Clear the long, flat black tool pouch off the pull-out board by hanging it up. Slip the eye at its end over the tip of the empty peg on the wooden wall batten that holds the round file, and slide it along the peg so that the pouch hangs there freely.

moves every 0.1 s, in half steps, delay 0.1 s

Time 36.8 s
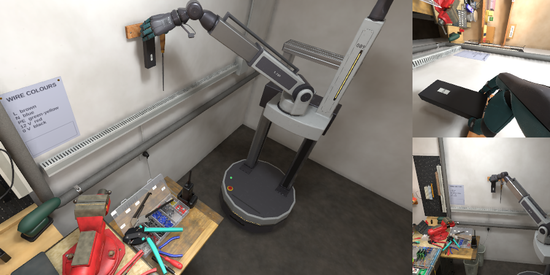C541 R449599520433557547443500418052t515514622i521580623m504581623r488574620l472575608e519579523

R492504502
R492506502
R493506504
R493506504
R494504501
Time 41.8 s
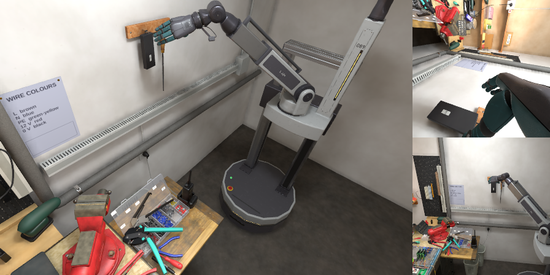C541 R472595505433557547443500418093t515490622i521603619m504605623r487605620l471602598e540577510

hold
hold
hold
hold
hold
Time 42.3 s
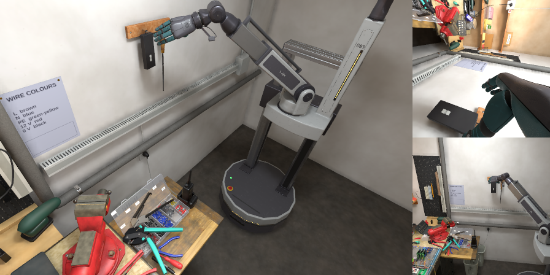C541 R472595505433557547443500418093t515490622i521603619m504605623r487605620l471602598e540577510

hold
hold
hold
hold
hold
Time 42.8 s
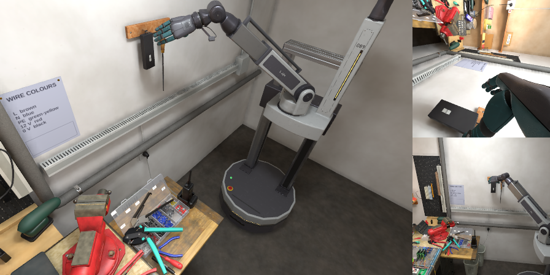C541 R472595505433557547443500418093t515490622i521603619m504605623r487605620l471602598e540577510

hold
hold
hold
hold
hold
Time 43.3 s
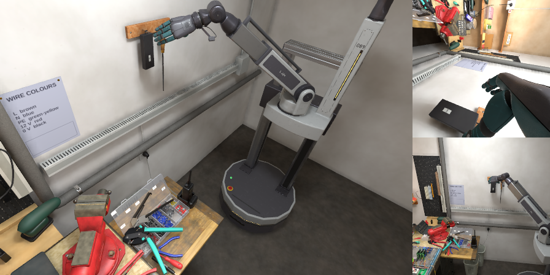C541 R472595505433557547443500418093t515490622i521603619m504605623r487605620l471602598e540577510

hold
hold
hold
hold
hold
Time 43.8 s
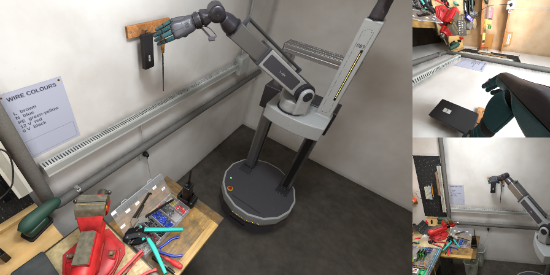C541 R472595505433557547443500418093t515490622i521603619m504605623r487605620l471602598e540577510

hold
hold
hold
hold
hold
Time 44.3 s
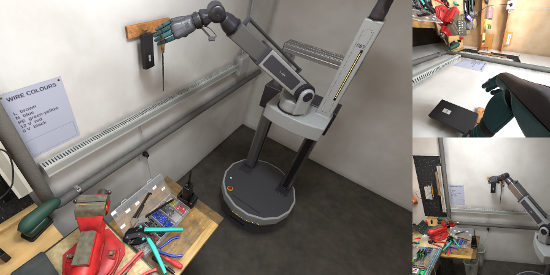C541 R472595505433557547443500418093t515490622i521603619m504605623r487605620l471602598e540577510

hold
hold
hold
hold
hold
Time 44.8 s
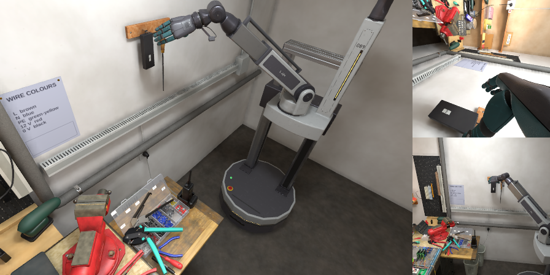C541 R472595505433557547443500418093t515490622i521603619m504605623r487605620l471602598e540577510

hold
hold
hold
hold
hold
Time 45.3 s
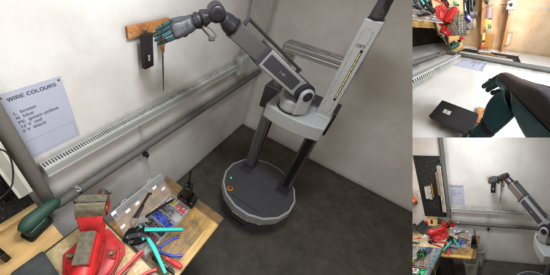C541 R472595505433557547443500418093t515490622i521603619m504605623r487605620l471602598e540577510

done
